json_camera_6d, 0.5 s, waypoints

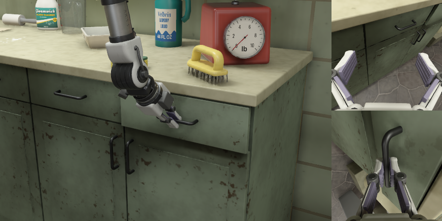R 21 26 1141, 47 50 73, 36 -86 36, 8. L -576 -146 1312, 88 21 43, 39 20 -90, 96. Camera 1136, 0 -94 -34
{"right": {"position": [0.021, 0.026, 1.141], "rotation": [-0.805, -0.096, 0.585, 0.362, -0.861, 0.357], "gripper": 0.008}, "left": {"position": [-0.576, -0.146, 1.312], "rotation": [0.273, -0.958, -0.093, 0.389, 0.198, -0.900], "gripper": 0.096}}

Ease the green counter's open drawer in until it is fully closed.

{"right": {"position": [0.034, 0.019, 1.162], "rotation": [-0.805, -0.099, 0.586, 0.363, -0.863, 0.353], "gripper": 0.000}, "left": {"position": [-0.576, -0.146, 1.311], "rotation": [0.272, -0.958, -0.093, 0.388, 0.198, -0.900], "gripper": 0.096}}
